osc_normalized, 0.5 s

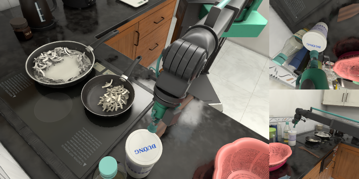R 810 -645 214, 27 -23 -94, -46 82 -33, 40. Camera 1005 -744 612, -63 14 -77, 12 99 8

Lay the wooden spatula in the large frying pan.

[-0.272, 0.226, -0.025, -0.496, -0.532, 0.046, -1.00]
